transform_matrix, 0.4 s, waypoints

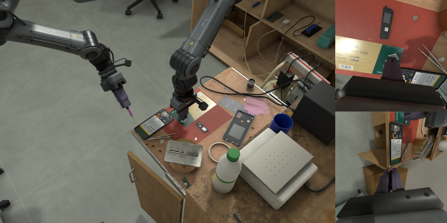R 432 -20 831, 63 28 -72, 58 46 68, 11. L 502 192 766, 0 0 -100, 43 -90 0, 3. Camera 1137 -33 1696, -58 15 -80, 26 97 -1
right matrix: -0.518 0.576 0.633 0.432 0.845 0.458 0.276 -0.020 -0.131 0.677 -0.724 0.831; gripper: 0.011
left matrix: 0.905 0.426 0.002 0.502 0.426 -0.905 0.001 0.192 0.002 0.000 -1.000 0.766; gripper: 0.003

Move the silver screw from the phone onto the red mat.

right matrix: -0.518 0.576 0.633 0.432 0.845 0.458 0.276 -0.020 -0.131 0.678 -0.724 0.831; gripper: 0.000
left matrix: 0.904 0.427 0.002 0.502 0.427 -0.904 0.001 0.192 0.003 0.000 -1.000 0.763; gripper: 0.006
